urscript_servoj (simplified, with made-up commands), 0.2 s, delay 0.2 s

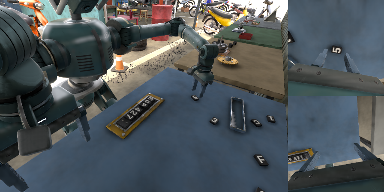R joints 123 64 -102 102 -72 104 -141, 417 -329 212, 0 1 -100, 0 -100 -1, 110. L joints 103 56 -108 95 -84 82 -89, 483 308 47, 0 1 -100, -80 60 1, 54. Torso joints 262. Base. Camera 635 -359 468, -48 65 -59, 79 61 3
right: servoj([2.1495, 1.1161, -1.7740, 1.7873, -1.2511, 1.8204, -2.4549])
right: rq_move(0)
left: servoj([1.7962, 0.9724, -1.8854, 1.6655, -1.4592, 1.4393, -1.5532])
left: rq_move(131)
set_torso([0.262])
set_base([0.000, 0.000, 0.0000])

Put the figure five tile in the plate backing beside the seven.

left: servoj([1.7773, 0.9756, -1.8904, 1.6694, -1.4730, 1.4197, -1.5422])
